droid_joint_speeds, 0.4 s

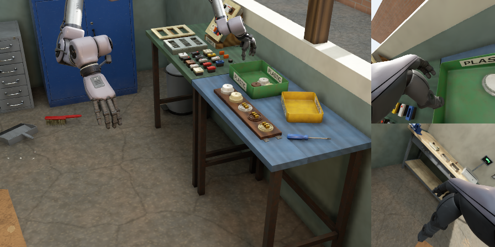R joints 25 25 93 25 -81 1, 592 -424 1086, 0 0 -100, 100 0 0, 96, tips 15 -12 123, 26 105 124, 5 106 125, -16 106 122, -40 102 103. L joints -56 57 98 11 -63 141, 101 649 875, -1 0 -100, 26 -96 0, 61, tips 15 -8 124, 24 -84 125, 5 -85 125, -11 -40 66, -27 -38 59. Torso joints 607. Base. Camera 1799 -988 1820, -70 51 -50, 59 81 0

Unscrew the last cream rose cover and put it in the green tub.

[0.00, 0.00, 0.00, 0.00, 0.00, 0.00, 0.00, 0.000, 0.000, 0.000, 0.000, 0.000, 0.000, 0.000, 0.000, 0.000, 0.000, 0.000, 0.000, 0.000, 0.000, 0.000, -0.02, -0.30, 0.10, -1.09, 0.76, -0.98, 0.36, 0.000, 0.000, 0.000, 0.000, 0.000, 0.000, 0.000, 0.000, 0.000, 0.000, 0.000, 0.000, 0.000, 0.000, 0.000, 0.000, 0.000, 0.000, 0.000]
